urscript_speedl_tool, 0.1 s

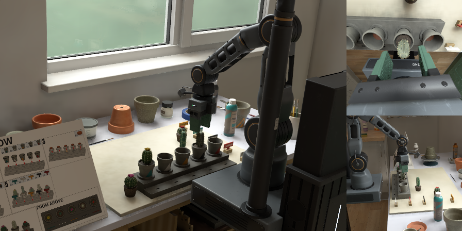R 140 674 1706, 0 100 0, 59 0 81, 54. Base. Camera 846, 2 35 94, 100 -7 0

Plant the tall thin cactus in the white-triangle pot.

speedl(in_tool([0.129, 0.038, -0.018, 0.00, 0.03, 1.19]), a=5)
rq_move(108)
set_base([0.000, 0.000, 0.00])
